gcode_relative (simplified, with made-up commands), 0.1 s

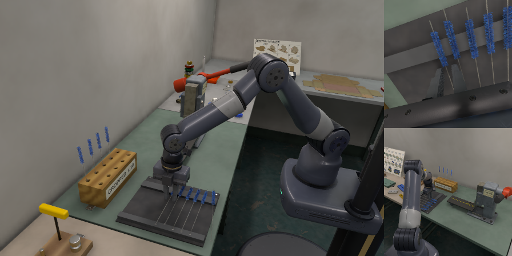R 547 269 22, 0 0 -100, -100 4 0, 18. Base. Camera 330 963 660, 20 -87 -46, -96 -26 6

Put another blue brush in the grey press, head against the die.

G91 G1 X-0.4 Y-0.1 Z-0.1 A0.0 B0.0 C0.0 S0.0
